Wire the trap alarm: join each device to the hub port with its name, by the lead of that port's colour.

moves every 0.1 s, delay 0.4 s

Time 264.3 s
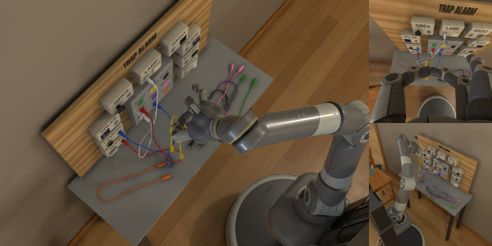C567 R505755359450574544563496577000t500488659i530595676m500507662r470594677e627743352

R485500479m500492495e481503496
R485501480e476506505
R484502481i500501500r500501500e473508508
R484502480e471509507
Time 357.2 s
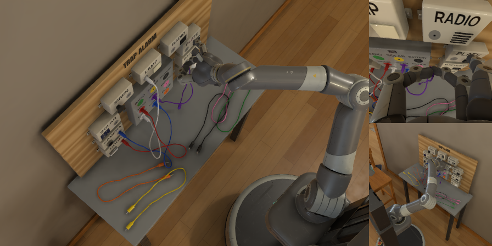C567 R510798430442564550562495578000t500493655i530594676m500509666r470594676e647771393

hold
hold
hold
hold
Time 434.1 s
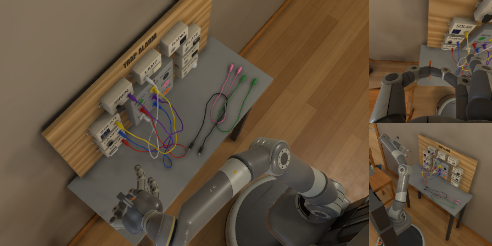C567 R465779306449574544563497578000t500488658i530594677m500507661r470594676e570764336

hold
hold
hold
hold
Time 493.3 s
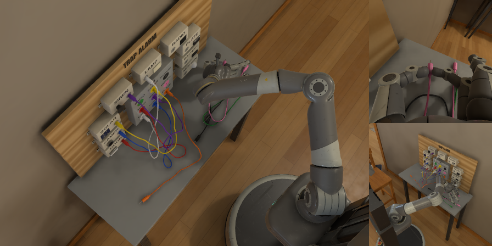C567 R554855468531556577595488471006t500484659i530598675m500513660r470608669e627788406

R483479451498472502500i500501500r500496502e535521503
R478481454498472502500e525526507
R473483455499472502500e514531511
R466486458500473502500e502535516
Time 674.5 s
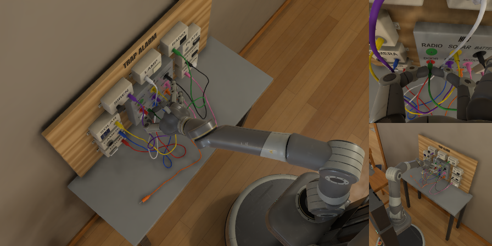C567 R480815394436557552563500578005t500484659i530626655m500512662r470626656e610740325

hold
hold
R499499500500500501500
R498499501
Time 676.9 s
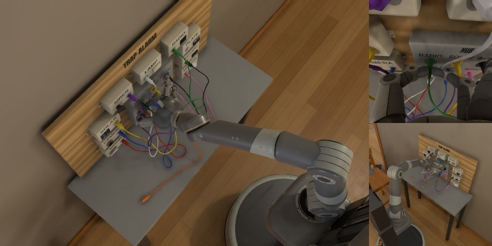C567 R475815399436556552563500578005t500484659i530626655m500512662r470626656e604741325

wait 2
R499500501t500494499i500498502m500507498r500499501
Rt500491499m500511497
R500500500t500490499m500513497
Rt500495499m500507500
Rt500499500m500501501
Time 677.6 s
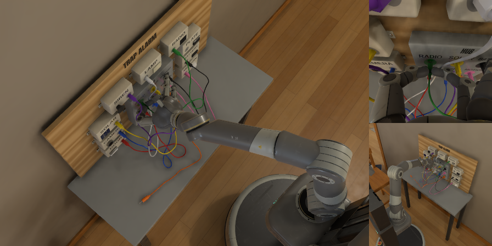C567 R474815399436556552563500578005t500484659i530626655m500512662r470626656e603742325

R501500499t500501500m500498501
R503501498500500501500m500498501
R505501497
R505501497502500502500
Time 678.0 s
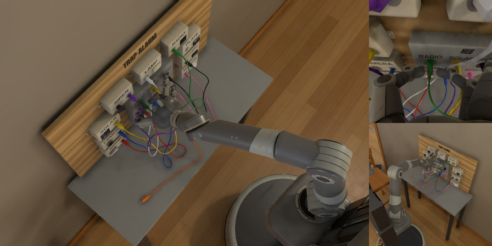C567 R474815399436556552563500578024t500476657i530625657m500523659r470625657e603741325

R504502497503500503500
R503503496503500504500
R503503497503500504500
R503503498503500503500
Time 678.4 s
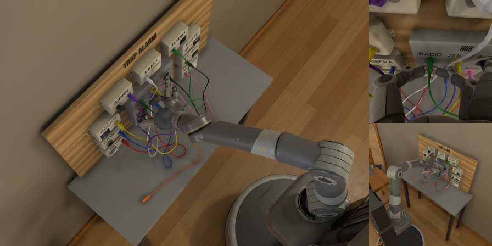C567 R476815398435555552563500578022t500476658i530624657m500521660r470625657e605741325

R503503500503501503500e496501489
R501503500503501503500e496501491
R500503498503500503500e497501496
R501503499503500504500
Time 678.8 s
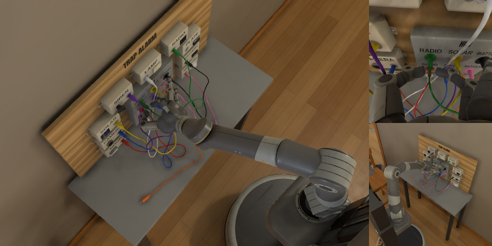C567 R477816397432549555563500578021t500476658i530624657m500521660r470625657e605741319

R501502500503500504500
R500501499502500503500
R499500498501500502500
hold
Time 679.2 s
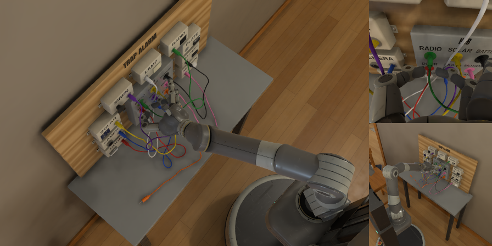C567 R478817397430543557563500578021t500477658i530624657m500521660r470625657e603741316

hold
hold
hold
Rt500504500m500495500
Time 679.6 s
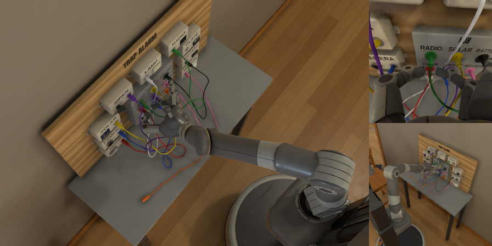C567 R478818396428539558563500578021t500477658i530624657m500521660r470625657e604741318

R501500501
Rt500504500m500495500
Rt500504500m500495500
Rm500495500
Rt500504500m500495500
Rt500504500m500495500
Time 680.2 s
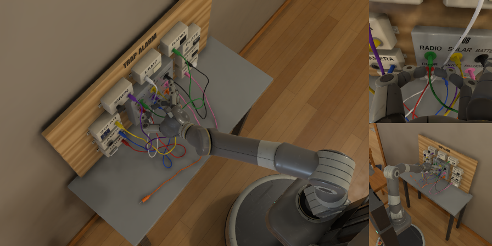C567 R478818396429539558563500578014t500479658i530624657m500517660r470625657e604741318

Rt500504500m500495500
R498500502t500504500m500495500
R496500503t500505500m500495500
R494500504t500500499m500499499
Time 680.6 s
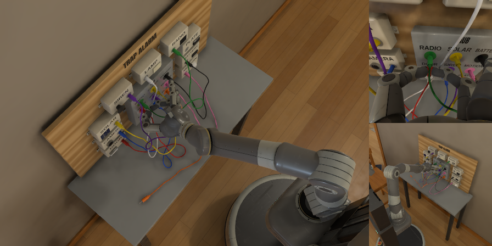C567 R478818396428539558563500578005t500483658i530624657m500511660r470625657e604741318

R492500506t500505496i500497502m500490494r500498502
R491500507t500511493i500493506m500482489r500495505
R491500507t500515491i500492506m500476484r500492507
R492499507i500492506r500492507
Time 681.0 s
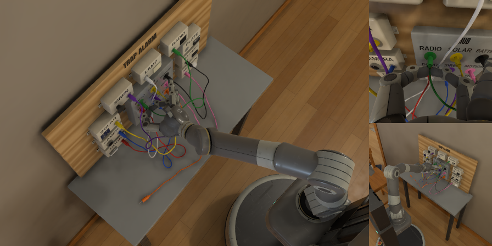C567 R477818397428539558563500578000t500486659i530624657m500509661r470625657e603741318

R490499508i500492506r500492506
R490499509t500514492i500492505r500492506
R490498509i500492505r500493505
R491498507i500492505r500493505
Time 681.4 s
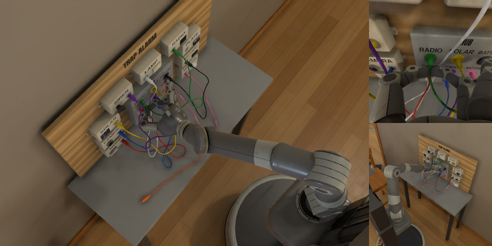C567 R476818398428539558563500578001t500486657i530617663m500510660r470619662e601742318

R493498506i500492505r500496502
R496498504i500492505
R499498502i500491504r500500499
R499499501500500499500
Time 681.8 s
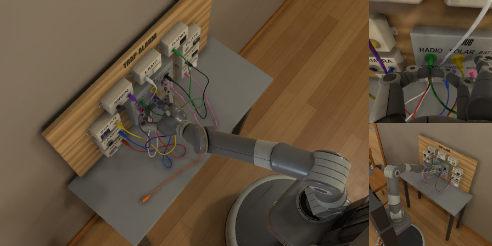C567 R476818398428539558563500578001t500486656i530608669m500511659r470610669e601742319

hold
hold
R498499502
hold
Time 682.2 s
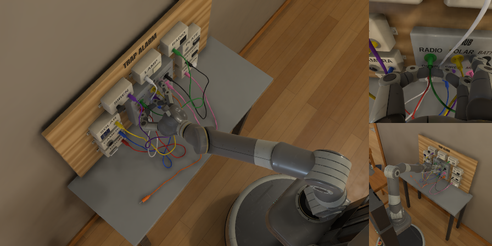C567 R476818398428539558563500578000t500486657i530597675m500510660r470602674e602742319

Re501500507
Re503499511
hold
Re502500509
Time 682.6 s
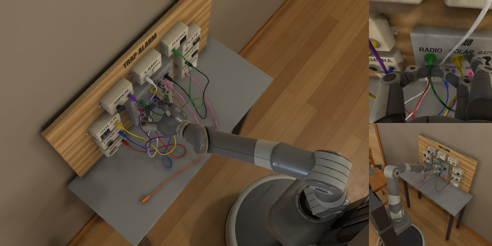C567 R476818398429540558563500578000t500486657i530595676m500510660r470602674e602742318

hold
Re502499509
Re502499511
hold
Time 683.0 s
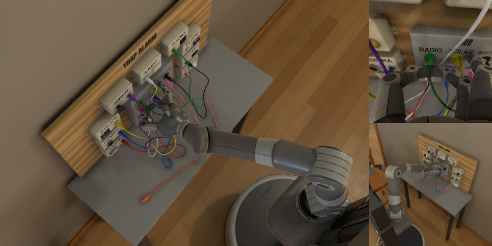C567 R476818398429540558563500578000t500486657i530595676m500510660r470602674e603741321

Re502501508
hold
Re502500509
hold
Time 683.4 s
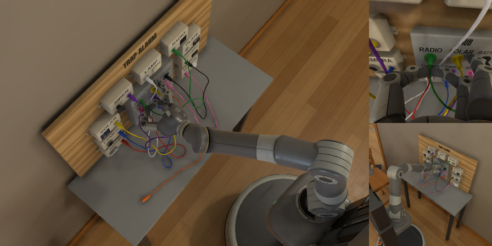C567 R476818398429540558563500578000t500486657i530595676m500510660r470602674e604741325

Re502500509
hold
Re502501509
hold
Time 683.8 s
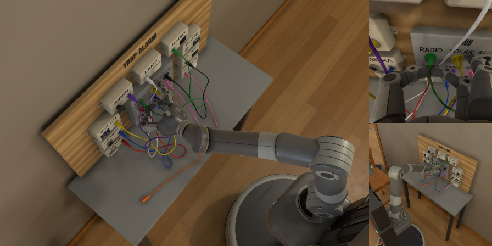C567 R476818398429540558563500578000t500486657i530595676m500510660r470602674e606741328

Re502501509
hold
Re502501510
hold
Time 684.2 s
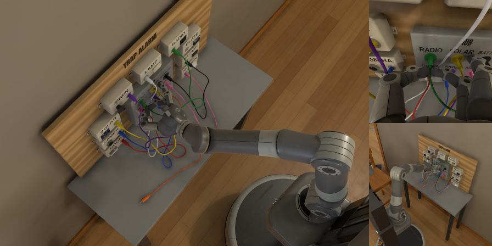C567 R476818398429540558563500578000t500486657i530595676m500509660r470602674e607741331

Re502501511
hold
Re502501511
Re502502513
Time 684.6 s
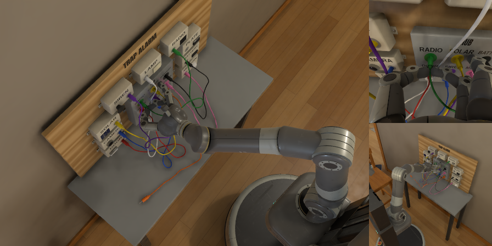C567 R476818398429540558563500578000t500486657i530595676m500509660r470602674e608741335

Re502502512
Re502502511
Re502502512
Re502503513
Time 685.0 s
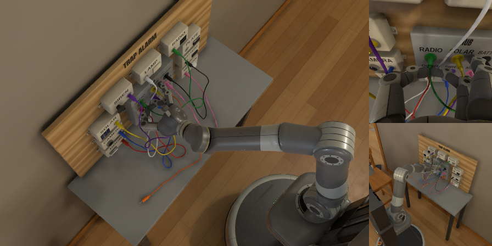C567 R476818398429540558563500578000t500486657i530595676m500509660r470602674e609741338

Re502503514
Re502504515
Re503504516
Re503505517
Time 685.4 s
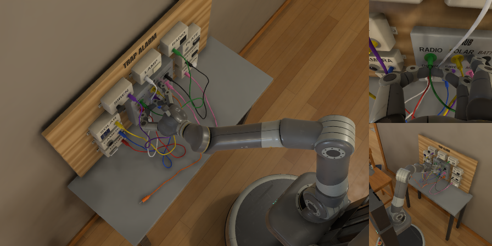C567 R476818398429540558563500578000t500486657i530595676m500509660r470602674e610742343

Re503506518
Re503506519
Re503507520
Re503509522
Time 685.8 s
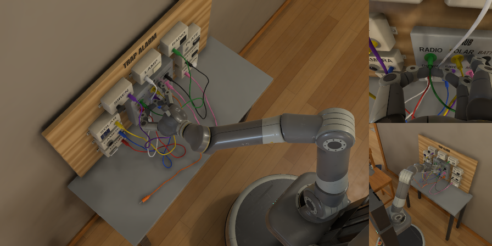C567 R476818398429540558563500578000t500486657i530595676m500509660r470602674e612743349

Re503510524
Re503511525
Re503513526
Re502515527
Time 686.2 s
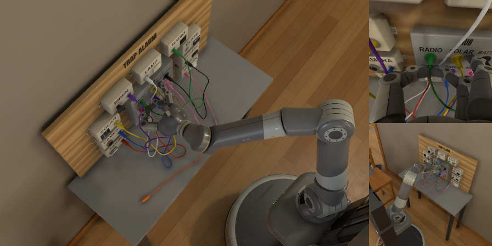C567 R476818398429540558563500578000t500486657i530595676m500509660r470602674e613745356

Rr500503498e502514525
R499499501t500508495i500509496m500485490r500513491
Rt500499499i500520489m500500497r500519487
R500499500t500493501i500523486m500509499r500518487
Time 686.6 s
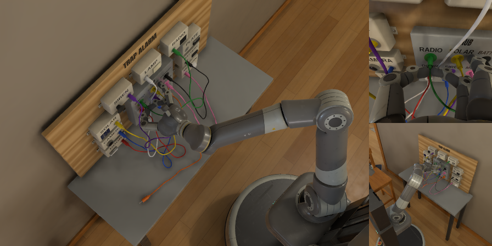C567 R476818398429540558563500578000t500486657i530595676m500509660r470602674e615750366

Rt500491501i500519487m500511500
Rt500491501i500512490m500510501
R502499498t500496500m500504501r500505496
R511494491t500499500r500505496e510493491
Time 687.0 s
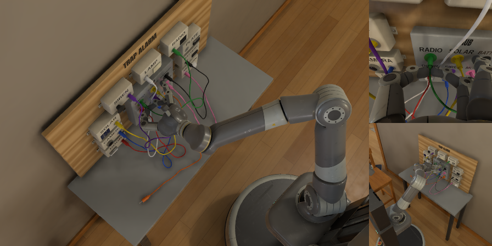C567 R476818398429540558563500578001t500486657i530609669m500510659r470612668e616753372

R520488484t500501500r500505496e519485481
R525482481499500499500r500504496e525480470
R526480480498500497500e528480467
R527479480496500495500r500503497e530490484
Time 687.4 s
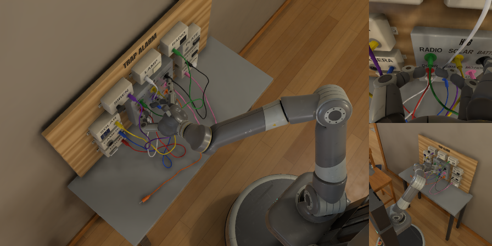C567 R477818397429540558563500578019t500477657i530623658m500520660r470620661e616753372

R527478481493501492500r500505496e530505512
R527476483491501489500e525517532
R526476475490500488500r500502498e516516529
R524479460489499487500e506504508
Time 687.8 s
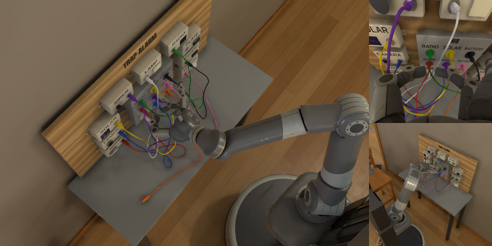C567 R488810388430542557563500578019t500478658i530624657m500520660r470621660e627745361

R516485448491499488500e496492487
R502493442495499492500e485486475
R489502441498497495500e478486471
R480510444500493498500e476488472
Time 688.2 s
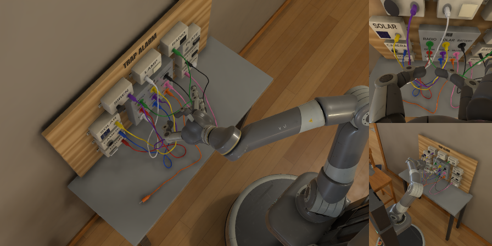C567 R500800378438560551563500577018t500478658i530624657m500520660r470625657e638749369

R476516447501490500500
R473521451502487500500
R472526456502483501500
R474532463502478502500
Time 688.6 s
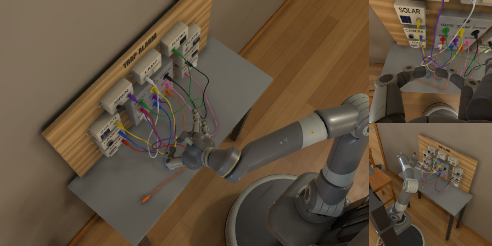C567 R500799353443569544560499580018t500478658i530624657m500520660r470625657e633745360

R477537472503473504500
R481541479503468505500
R485544485502466506500e489531559
R489546491501465507500e493531551
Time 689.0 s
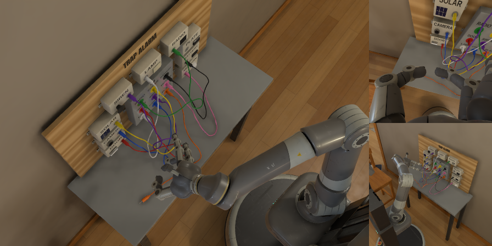C567 R488809332434567534542496591018t500478658i530624657m500520660r470625657e622742351

R493548496501466506500e495530543
R498551504501468505500e493534544
R503553512500471504500
R506550519500475504500
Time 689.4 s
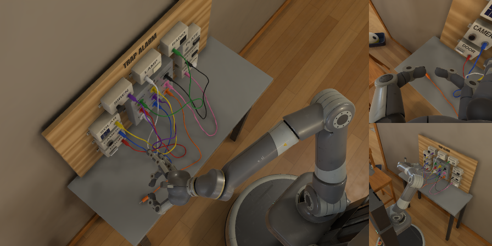C567 R480827323421561503497492600018t500478658i530624657m500520660r470625657e615750367

R508542521501480503500
R508531519501487502500
R505519513500493501500
R503509507500497500500
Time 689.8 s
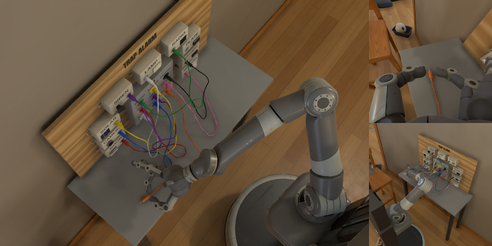C567 R479848325424556468454489588018t500478658i530624657m500520660r470625657e612763384

R501502501
hold
hold
hold
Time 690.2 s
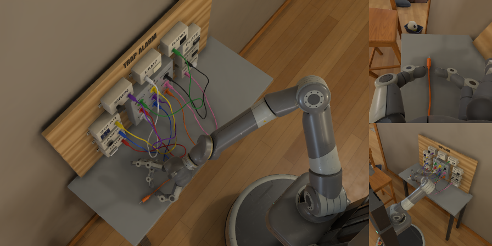C567 R482860332429554455440486579018t500478658i530624657m500520660r470625657e610769390

R495504496
R490509493
R486513490
R485513489
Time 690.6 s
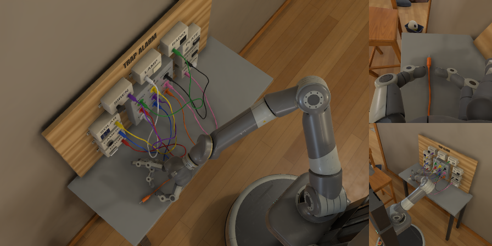C567 R482860332429554455440486579018t500478658i530624657m500520660r470625657e610769389

R488512491
R492509494
R496504496
R499501499
